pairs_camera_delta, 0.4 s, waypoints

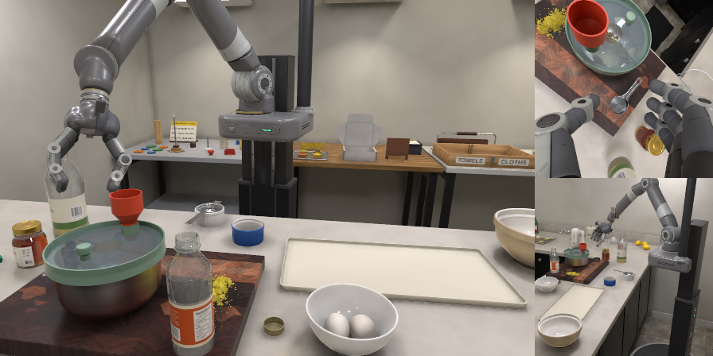R -384 7 776, 4 97 -25, -86 -9 -50, 74, tips 0 -50 176, 30 47 178, 0 47 178, -30 48 178. Base. Camera 445, 0 -96 -28

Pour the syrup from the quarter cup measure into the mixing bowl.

position x=-7 y=+4 z=-1 rotation rx=+4.7 ry=-29.8 rz=+6.9 grip=+1 thumb thumb_x=+0 thumb_y=+0 thumb_z=+0 index index_x=+0 index_y=+0 index_z=+0 middle middle_x=+0 middle_y=+0 middle_z=+0 ring ring_x=+0 ring_y=+0 ring_z=+0 | base forward=+0 left=+0 turn_left=+0.0
